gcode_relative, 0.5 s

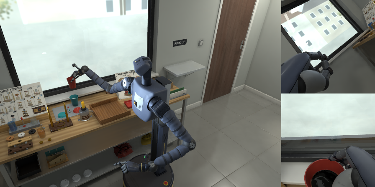R 441 -779 1130, 65 -16 -75, -23 -97 0, 75, tips 14 5 125, 20 96 127, 4 94 126, -12 93 121, -28 94 108. L 420 264 861, 67 -34 -66, -56 36 -75, 0, tips 33 -78 94, 28 -110 121, 6 -40 64, -10 -37 59, -22 -38 54. Base. Camera 790 1110 2041, -45 -73 -51, -85 52 1

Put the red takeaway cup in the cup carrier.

T1 G91 G1 X-2.1 Y-1.4 Z-0.1 A0.2 B0.0 C0.0 S60.5
T2 G91 G1 X0.4 Y-0.9 Z0.0
M100 (base) -99.7 11.8 -13.8
